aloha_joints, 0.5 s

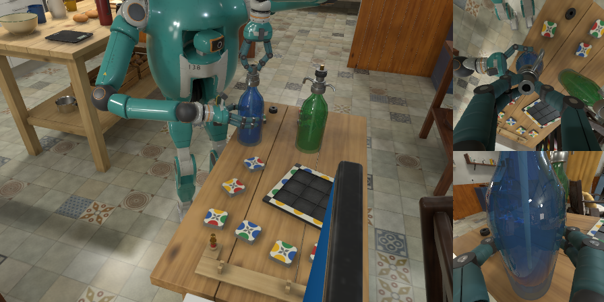R joints 47 39 -52 104 112 -25 23, 411 87 109, 9 98 -18, 100 -9 0, 86, tips 0 -53 145, 12 50 147, -12 50 146. L joints 111 58 -69 109 -71 93 159, 412 91 292, -3 -4 -100, 16 99 -5, 13, tips 0 15 144, 12 -16 146, -12 -15 146. Torso joints 452. Base. Camera 1368 -351 708, -76 28 -59, 34 94 1
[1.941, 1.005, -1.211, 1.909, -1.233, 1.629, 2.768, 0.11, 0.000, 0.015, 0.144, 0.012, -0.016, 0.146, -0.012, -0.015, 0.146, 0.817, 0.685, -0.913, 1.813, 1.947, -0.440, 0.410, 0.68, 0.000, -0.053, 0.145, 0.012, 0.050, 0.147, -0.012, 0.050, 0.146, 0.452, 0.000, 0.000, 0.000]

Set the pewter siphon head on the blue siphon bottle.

[1.907, 0.971, -1.172, 1.881, -1.253, 1.677, 2.327, 0.00, 0.000, -0.008, 0.132, 0.012, 0.004, 0.137, -0.012, 0.005, 0.137, 0.819, 0.686, -0.911, 1.813, 1.948, -0.441, 0.410, 0.56, 0.000, -0.022, 0.141, 0.012, 0.026, 0.145, -0.012, 0.025, 0.144, 0.451, 0.000, 0.000, 0.000]
